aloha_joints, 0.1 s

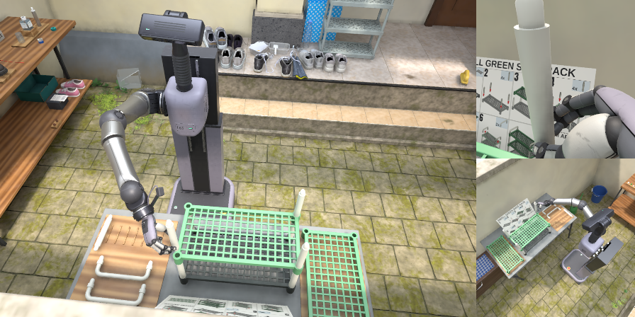R joints 115 12 50 58 -27 -21 37, 693 74 285, 5 77 -64, 100 -7 -1, 17, tips 12 25 104, 20 54 105, 6 54 105, -8 36 47. Torso joints 689. Base. Camera 1149 294 1196, -67 -4 -74, -8 100 2
[2.011, 0.210, 0.869, 1.007, -0.467, -0.364, 0.645, 0.21, 0.012, 0.025, 0.104, 0.020, 0.054, 0.105, 0.006, 0.054, 0.105, -0.008, 0.036, 0.047, 0.689, 0.000, 0.000, 0.000]

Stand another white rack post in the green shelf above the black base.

[1.995, 0.191, 0.827, 1.011, -0.465, -0.349, 0.672, 0.02, 0.014, 0.032, 0.102, 0.019, 0.050, 0.104, 0.006, 0.050, 0.103, -0.008, 0.035, 0.048, 0.689, 0.000, 0.000, 0.000]
